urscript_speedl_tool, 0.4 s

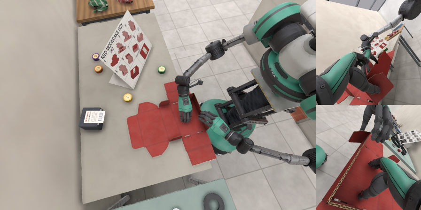R 143 844 327, -3 100 -4, 23 -3 -97, 96, tips 14 -10 123, 21 104 125, 2 104 125, -13 105 121, -28 102 103. L 247 779 257, -48 74 47, 51 67 -54, 86, tips 19 9 123, 21 -92 126, 4 -92 125, -12 -93 122, -27 -94 107. Base. Camera 1639, -3 91 41, 100 3 0

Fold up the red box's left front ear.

speedl(in_tool([0.000, 0.000, 0.000, 0.00, 0.00, 0.00]), a=5) # right
rq_move(0) # right
set_thumb([0.004, -0.001, 0.000]) # right
set_index([0.000, 0.000, 0.000]) # right
set_middle([0.000, 0.003, 0.000]) # right
set_ring([0.000, 0.000, 0.000]) # right
set_little([0.000, 0.000, 0.000]) # right
speedl(in_tool([0.023, 0.066, -0.022, 0.01, -0.01, -0.02]), a=5) # left
rq_move(83) # left
set_thumb([-0.005, -0.020, -0.001]) # left
set_index([0.000, 0.000, 0.000]) # left
set_middle([0.000, 0.000, 0.000]) # left
set_ring([0.000, 0.000, 0.000]) # left
set_little([0.000, 0.000, 0.000]) # left
set_base([0.000, 0.000, 0.000])
